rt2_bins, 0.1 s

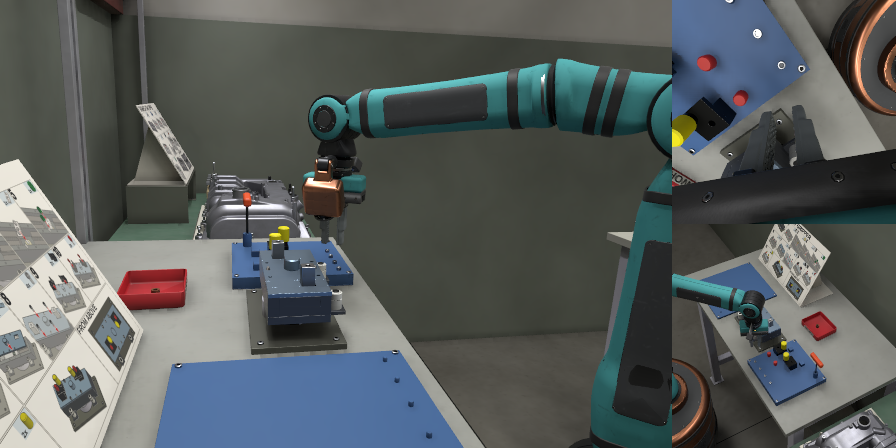R 523 -228 981, 0 1 -100, -99 16 0, 18. Camera 450 753 1241, 7 -97 -23, -100 -8 3

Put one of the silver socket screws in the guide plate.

0 126 122 121 128 128 139 212
